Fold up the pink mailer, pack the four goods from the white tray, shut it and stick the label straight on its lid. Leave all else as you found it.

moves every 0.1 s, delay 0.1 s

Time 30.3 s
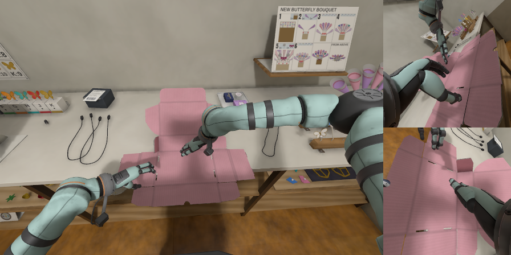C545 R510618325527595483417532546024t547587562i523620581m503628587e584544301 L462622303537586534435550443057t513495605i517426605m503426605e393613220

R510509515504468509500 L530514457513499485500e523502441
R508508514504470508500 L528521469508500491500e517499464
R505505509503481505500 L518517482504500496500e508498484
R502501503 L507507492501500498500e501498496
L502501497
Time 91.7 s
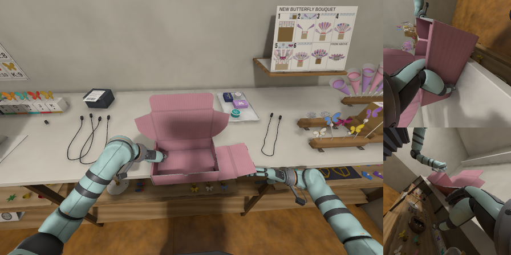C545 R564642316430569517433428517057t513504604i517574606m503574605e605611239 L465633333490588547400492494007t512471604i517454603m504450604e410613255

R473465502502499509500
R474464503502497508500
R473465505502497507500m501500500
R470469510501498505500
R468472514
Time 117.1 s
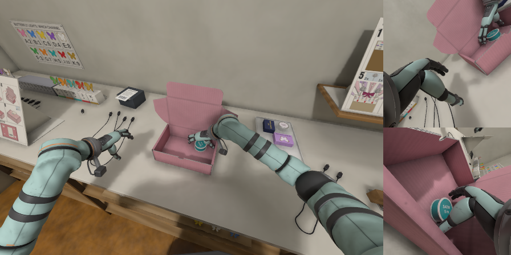C545 R513631351508597525404500529081t513485601i518594601m503595602e584596285 L440607329512595530466533412070t512502605i517419605m504420605e396611241

Rt500499500
hold
R500491499t499500500
R500478499
R503465498
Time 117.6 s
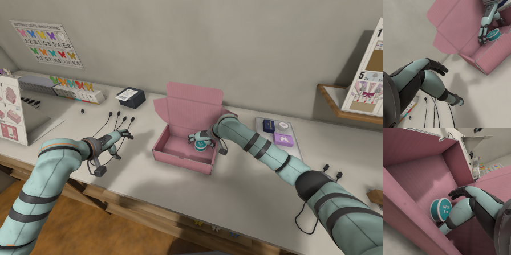C545 R513630351508597525404500529081t513484601i518594601m503595603e584595285 L440607329512595530466533412070t512502605i517419605m504420605e396611241

R509455496
R521457491
R538471483e533489489
R551484477
R556491474499499500500
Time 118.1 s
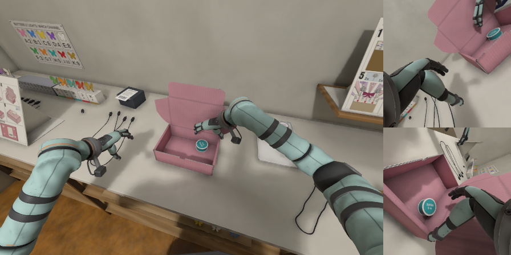C545 R522611347508596525404500529081t512485601i518594601m503595603e595586285 L440607329512595530466533412070t512502605i517419605m504420605e396611240

R556495475
R556497477
R555499489e530491467
R555504507499499499500e517496478
R556508518
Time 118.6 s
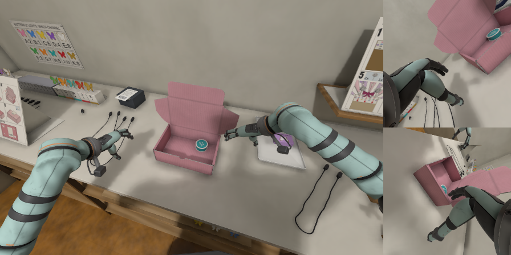C545 R552608336507596525404500528081t512485601i518594601m503595603e617581267 L439607329512595530466533412070t512502605i517419605m504420605e396611241

R557509522500499500500
R556508522
R556509521500500499500
R556508521
R556508522500500499500
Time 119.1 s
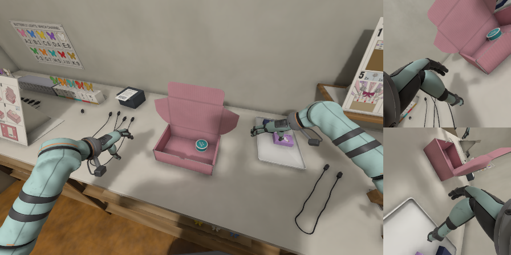C545 R582613347506597525404499526081t512485601i518594601m503595603e620580263 L439607329512595530466533412070t512502605i517419605m504420605e396611241

R556508522
R554508521501500499500
R541505515
R520502507
R506500501500500498500
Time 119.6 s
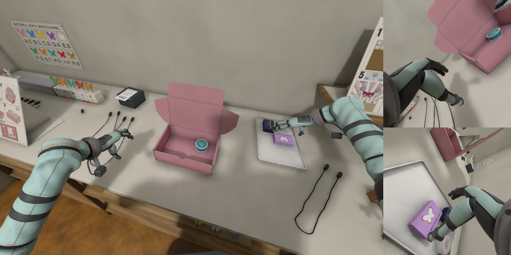C545 R611618358505597525403498525081t512484600i518594601m503595603e613576274 L439607329512595530466533412070t512502605i517419605m504420605e395611241

R500499500500500500500
hold
hold
hold
hold
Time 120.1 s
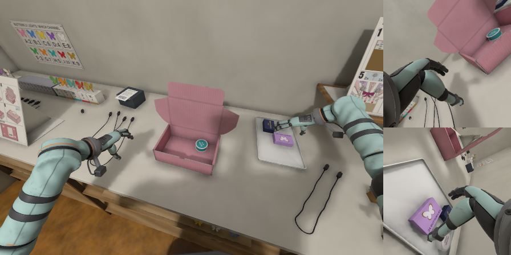C545 R611618359505597525403498525081t512484600i518594601m503595603e613576275 L439607329512595530466533412070t512502605i517419605m504420605e396611241

R497498496500513500500t500504502i500498501m500496502
R494499494500525500500t500505503i500497502m500495503
R495498495500529500500
R498498499500530500500i500497502
R499499502500530500500t500504501i500499500m500498500
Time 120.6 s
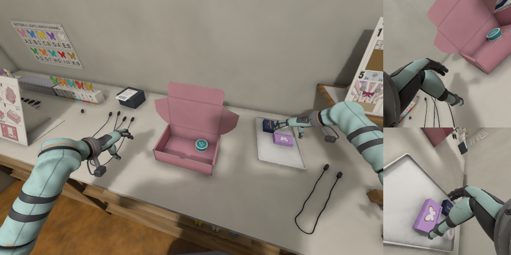C545 R610618357514597521418499558081t512489603i518591603m503591605e619578266 L439607329512595530466533412070t512502605i517419605m504420605e395611241

R500499503501529500500t500508502i500497501m500496500
R500498502501529500500t500499500i500499501m500499500
R500498501500530500500i500498501m500501500
R501498502500530500500i500500501
R500498502500529500500
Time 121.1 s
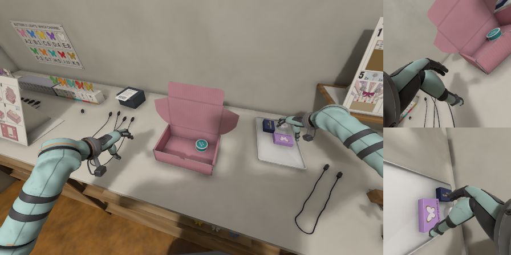C545 R611618359524597510462500593081t512490603i518589604m503589605e622575261 L439607329512595530466533412070t512502605i517419605m504420605e396611241

R500498503500529500500
R501499503500530500500
R501498503500530499500
R500498502500527499500
R500498500500517500500
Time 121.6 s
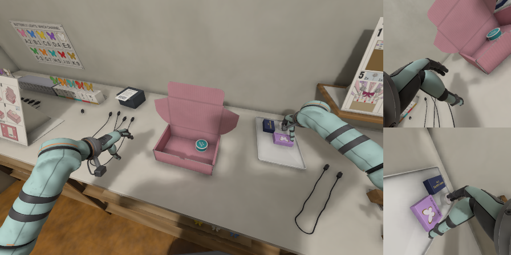C545 R612618360526597496517500599081t512489603i518587605m503589605e618577267 L439607329512595530466533412070t512502605i517419605m504420605e396611241

R500498499500507500500
hold
hold
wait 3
R498498499
hold
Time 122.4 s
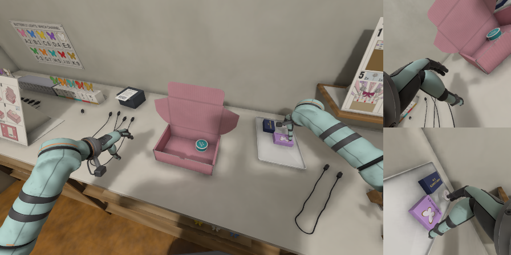C545 R612618360525597493527500596081t512489603i518587605m503589605e616578269 L440607329512595530466533412070t512502605i517419605m504420605e396611241

hold
hold
R501514498t500505501i500495500m500494500
R501528498t500510501i500489500m500489500
R501526498t500511501i500490500m500488500
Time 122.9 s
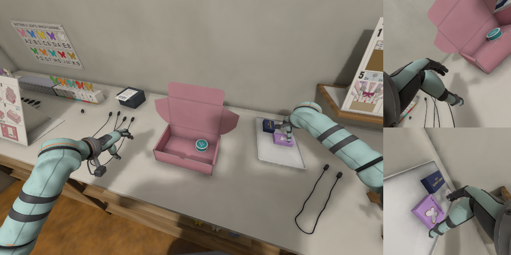C545 R612623360525597493527500596080t512492604i518584606m503586605e616579269 L440607329512595530466533412070t512502605i517419605m504420605e396611241

R500519498t500513500i500493499m500488500
R500510499t500512500i500493499m500488500
R500504499t500502500i500499500m500499500
Rt501508500i500495500m500498500
Rt501516500i500491500m500496500
